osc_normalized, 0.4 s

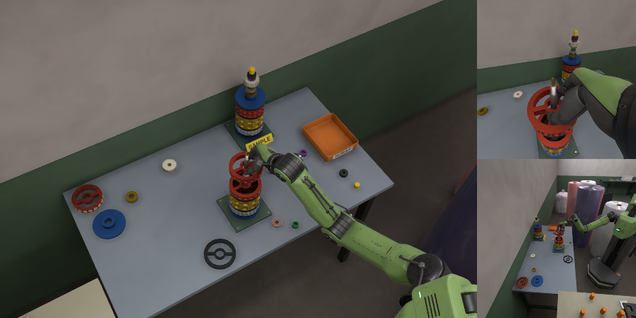R 659 -383 271, 52 17 -84, 33 -94 1, 19, tips 15 23 124, 15 69 125, 7 45 62, -10 43 56. Base. Camera 350 484 1590, 21 -54 -81, -92 -39 2

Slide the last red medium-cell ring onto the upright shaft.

[-0.011, -0.006, -0.082, -0.001, 0.002, -0.017, 0.93, -0.014, -0.001, 0.000, 0.000, 0.000, 0.000, 0.000, 0.000, 0.000, 0.000, 0.000, 0.000, 0.000, 0.000, 0.000]
